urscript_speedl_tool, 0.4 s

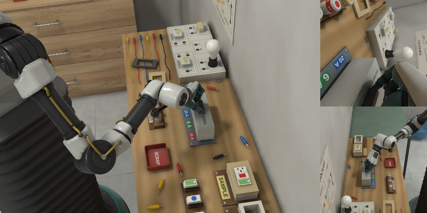R 76 994 1005, 60 79 8, -13 0 99, 27, tips 15 17 124, 14 75 125, 6 44 63, -10 41 57, -21 41 51. Base. Camera 1093, -5 70 71, 100 7 0

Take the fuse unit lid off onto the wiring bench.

speedl(in_tool([-0.047, 0.001, -0.059, 0.00, 0.00, 0.00]), a=5)
rq_move(221)
set_thumb([-0.002, 0.002, -0.002])
set_index([0.000, 0.000, 0.000])
set_middle([0.000, 0.003, -0.002])
set_ring([-0.002, 0.002, -0.002])
set_little([-0.001, 0.003, 0.000])
set_base([0.000, 0.000, 0.000])
